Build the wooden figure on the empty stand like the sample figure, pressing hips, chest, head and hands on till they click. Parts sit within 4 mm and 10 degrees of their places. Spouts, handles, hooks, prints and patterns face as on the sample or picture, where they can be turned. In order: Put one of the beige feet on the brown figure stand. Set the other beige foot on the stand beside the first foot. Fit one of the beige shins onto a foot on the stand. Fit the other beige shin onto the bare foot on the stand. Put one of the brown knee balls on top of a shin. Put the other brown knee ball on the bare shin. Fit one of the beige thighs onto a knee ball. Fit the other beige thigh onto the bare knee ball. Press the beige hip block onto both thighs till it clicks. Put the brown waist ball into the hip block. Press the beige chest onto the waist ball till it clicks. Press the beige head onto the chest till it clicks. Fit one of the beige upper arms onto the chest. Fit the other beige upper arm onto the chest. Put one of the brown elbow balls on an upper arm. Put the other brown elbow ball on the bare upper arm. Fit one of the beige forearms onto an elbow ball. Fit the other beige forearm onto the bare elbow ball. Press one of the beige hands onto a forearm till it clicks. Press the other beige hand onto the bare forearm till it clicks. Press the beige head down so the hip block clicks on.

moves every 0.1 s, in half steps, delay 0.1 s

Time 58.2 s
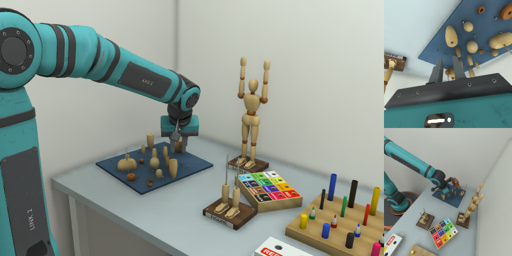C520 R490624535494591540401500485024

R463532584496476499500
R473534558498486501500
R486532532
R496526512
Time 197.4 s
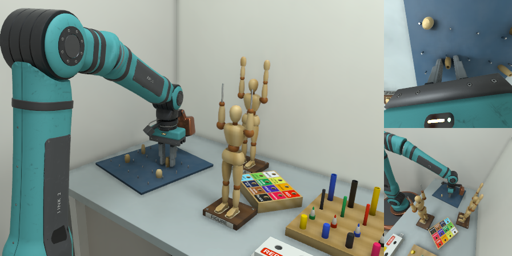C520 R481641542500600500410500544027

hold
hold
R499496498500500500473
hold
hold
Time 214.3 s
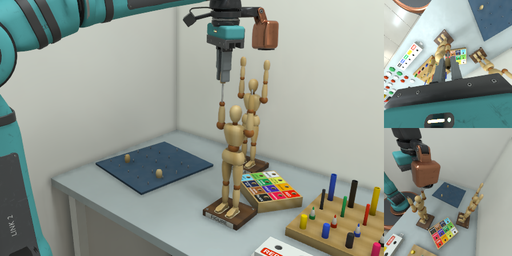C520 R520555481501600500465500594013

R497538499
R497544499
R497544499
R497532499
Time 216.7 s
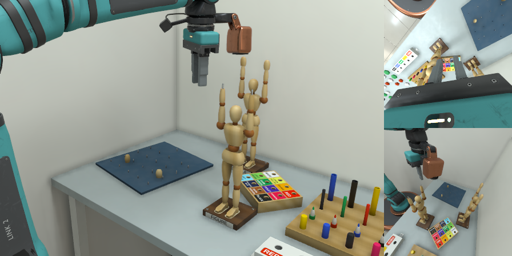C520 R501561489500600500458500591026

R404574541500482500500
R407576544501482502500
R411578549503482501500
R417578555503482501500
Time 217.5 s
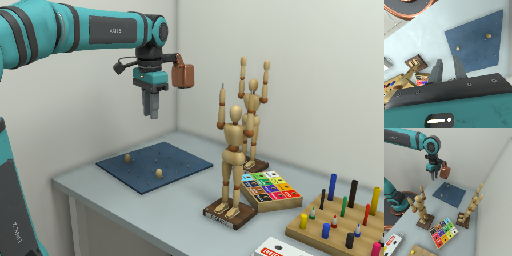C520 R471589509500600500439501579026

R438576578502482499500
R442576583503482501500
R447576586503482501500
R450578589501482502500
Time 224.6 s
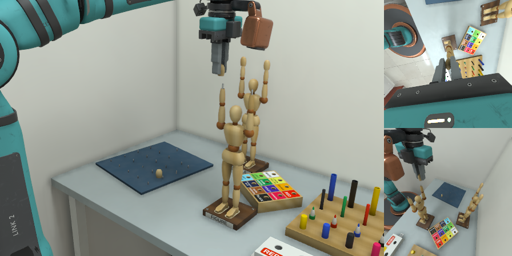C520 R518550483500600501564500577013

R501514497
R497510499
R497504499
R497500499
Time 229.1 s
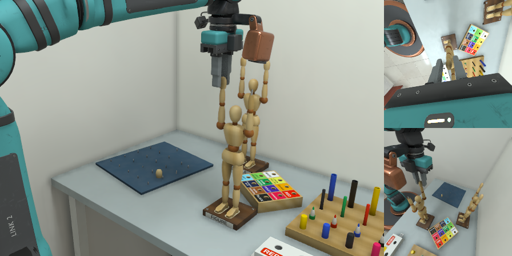C520 R518558482500600500563500578026

R497460499
R496452499
R490466508500498500500
R477490518501494502500
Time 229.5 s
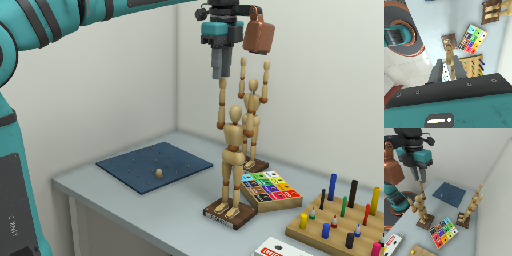C520 R518550482501600500563500578026

R463518534501486502500
R450540544500474500500
R443554549500464500500
R441560551502458499500
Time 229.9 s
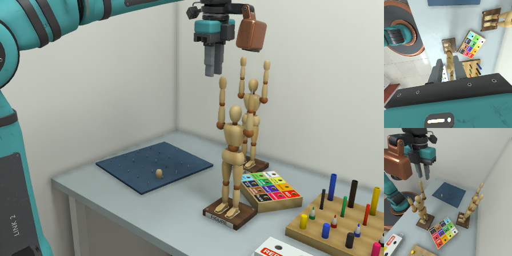C520 R513553488500600500556500583026

R441562551502458499500
R443562551502456499500
R443564551500456500500
R443566551501456502500
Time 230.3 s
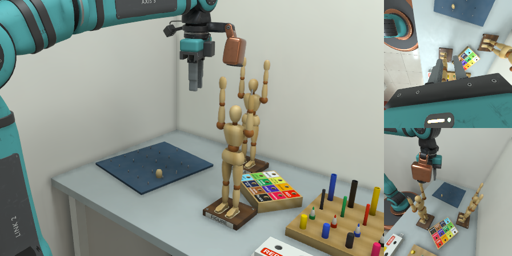C520 R502565498501600500531500595026

R445568550501458502500
R448568547503458501500
R450572544502462499500
R450580544502468499500
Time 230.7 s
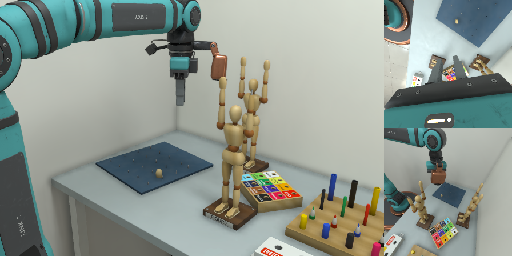C520 R491580509500600500500500600026

R450592544500480500500
R453600541
R458608537501498502500
R462612532
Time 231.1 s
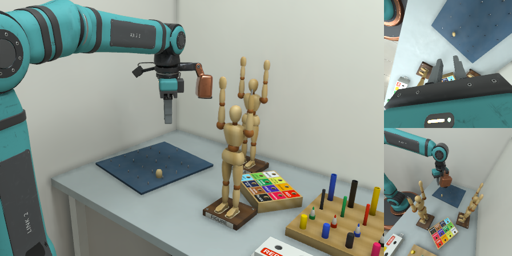C520 R483596516501600499488501599026

R470614525
R477614518
R487606511
R493588504
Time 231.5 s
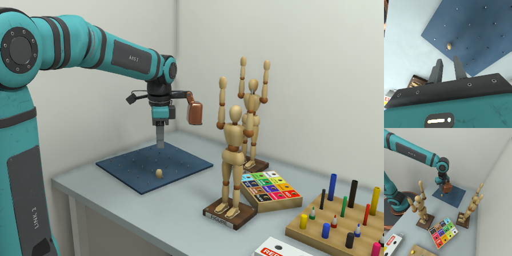C520 R477618522500600499487501599026

R496560501
R497536499
R499518498
hold
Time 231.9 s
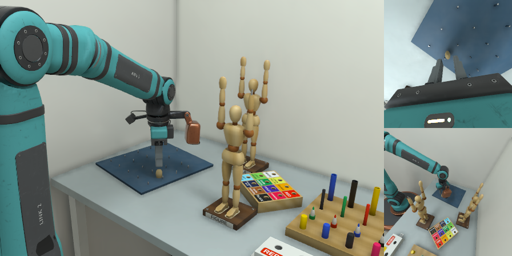C520 R476632523500600500487500599026

R499502498
hold
hold
hold
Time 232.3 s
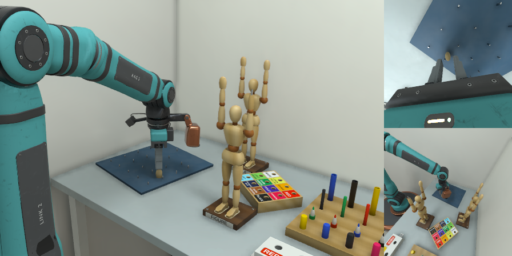C520 R476633523500600500487500599026

hold
hold
R501496497
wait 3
R499508498
R499520498
R499526498
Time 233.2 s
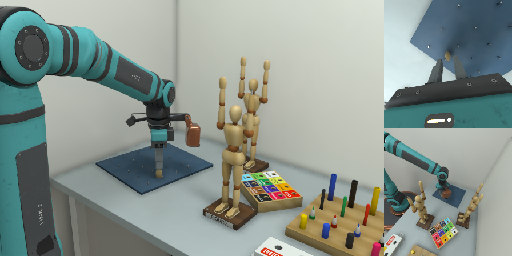C520 R476633523500600500487500599026

R499526498
R499518496
R499512498
R499504498
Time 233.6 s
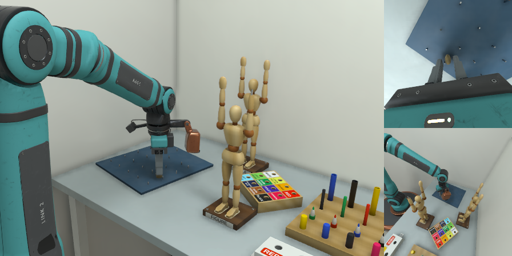C520 R476638523500600500487500599026

R499502498
hold
hold
hold
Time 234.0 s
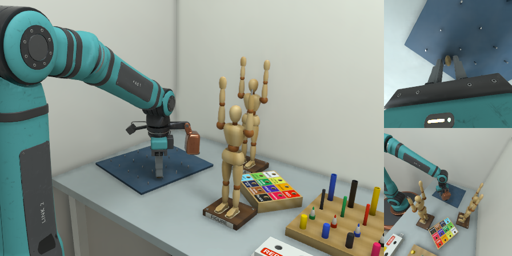C520 R476639523500600500487500599026

R501498497500498500474
hold
hold
hold
R500490500
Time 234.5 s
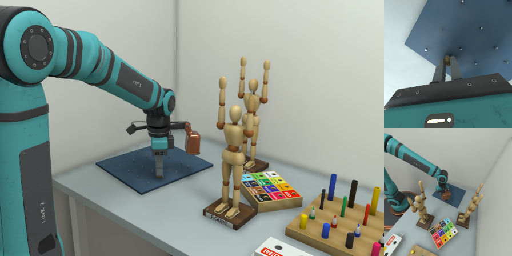C520 R476639522500600500487500599013

R500476500
R499450498502502499500
R503422497502506499500
R512400492500514500500
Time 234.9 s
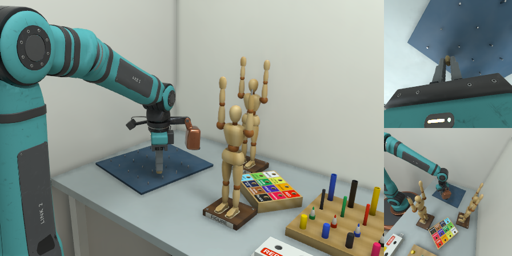C520 R476634523500600500487500599013

R524388490500526500500
R539390485500536500500
R551392481500540500500
R562400477500542500500
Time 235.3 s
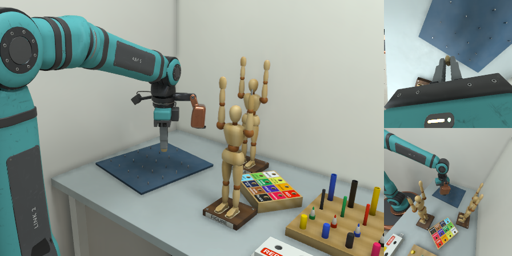C520 R483611520500600501509499600013

R569406474497542499500
R575412472497542499500
R579416471500542500500
R581418466500542500500
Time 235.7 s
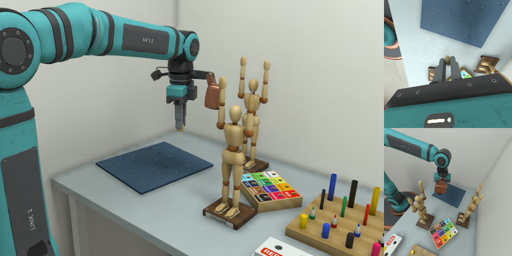C520 R495596516500600500533500595013

R580420460500542500500
R576418455499540498500
R572416450499536498500
R567416443499526498500
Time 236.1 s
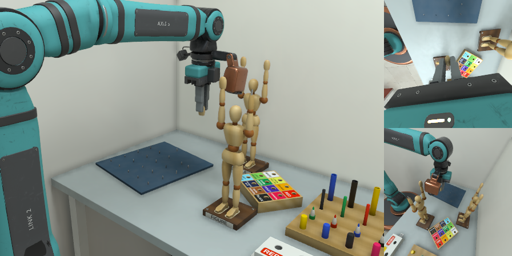C520 R510581509500600501557499582013

R563416436500514500500
R557416430
R551416426
R545418421497500499500
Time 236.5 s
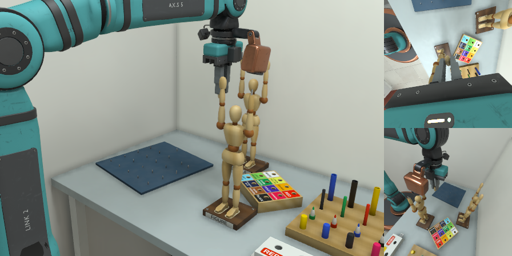C520 R521565497500600501564499577013

R542418418
R539422415
R538428411
R535446416
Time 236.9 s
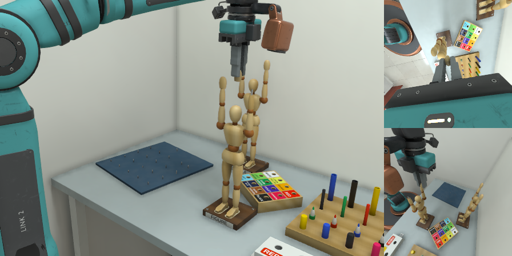C520 R530550481500600500564500577013

R531470428
R523498448
R513524468
R504534486
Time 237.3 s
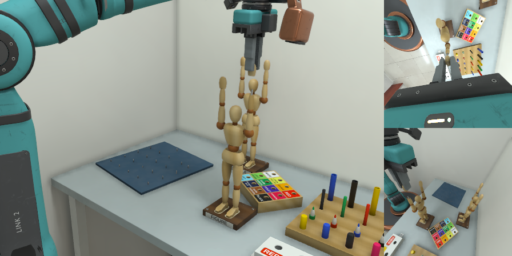C520 R535546469500600500564500577013

R499528496500500500500
R497516499
R497506499
R497502499
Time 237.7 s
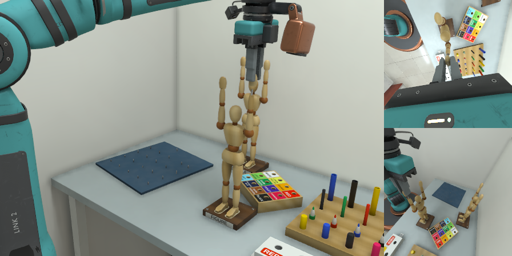C520 R536551468500600500564500577013

hold
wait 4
R496498499
hold
hold
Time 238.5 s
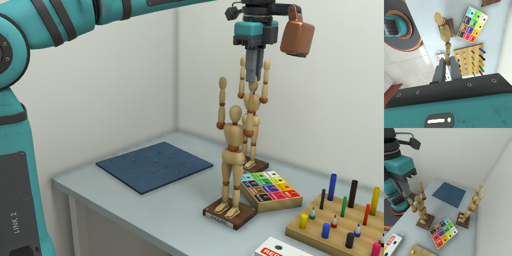C520 R536551468500600500564500577013

hold
R498504501500502500500
R498508501500504500500
R498512501
R497514499
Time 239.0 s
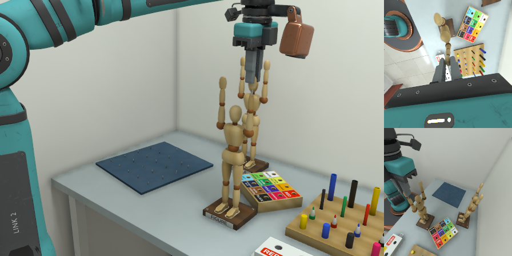C520 R536552468500600500565500576013

R497516499
R497516499
R497510499
hold
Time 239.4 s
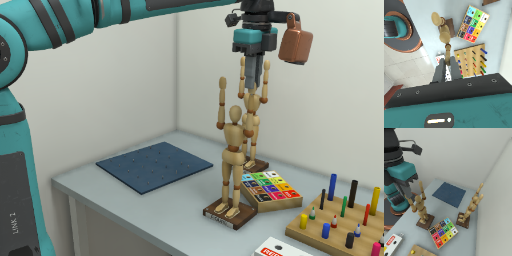C520 R536556468500600500566500575013

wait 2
R498502501
hold
R498504501
hold
R496506499
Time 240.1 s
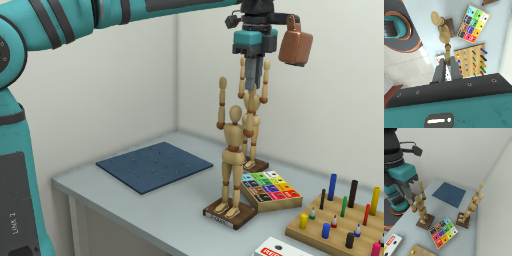C520 R536556468500600500566500575013

hold
hold
hold
R498502501
R498498501
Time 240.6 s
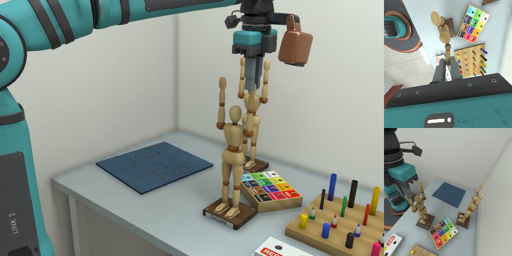C520 R536556468500600500566500575013

hold
R496496499
hold
hold
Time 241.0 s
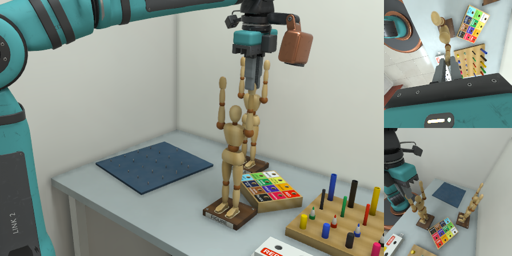C520 R536556468500600500566500575013

R497496499
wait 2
R497496497500500500510
R497496499500500500508
R497496499
hold
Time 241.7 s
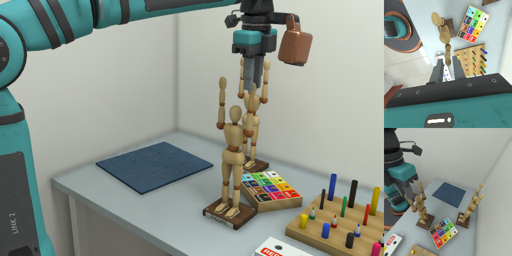C520 R535555468500600500566500575021

R497492499
R497482499
R497472499
R497470499
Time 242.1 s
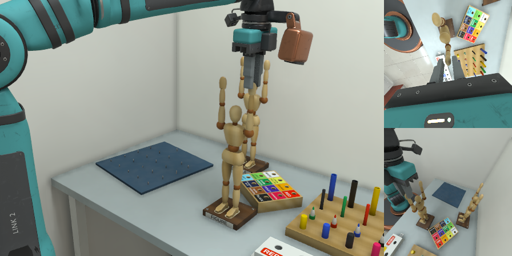C520 R535554468500600500566500575021

R499472498
R499482498
R497488499
R497492499
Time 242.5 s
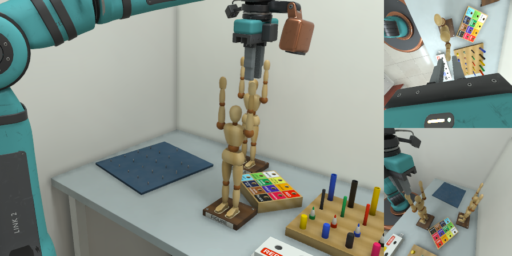C520 R536550468500600500566500575021

hold
hold
hold
R486498509500500500479
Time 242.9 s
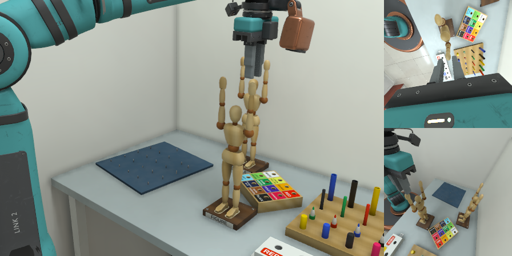C520 R536549468500600500566500575021

R475500519
R462508530
R458518533
R467536526
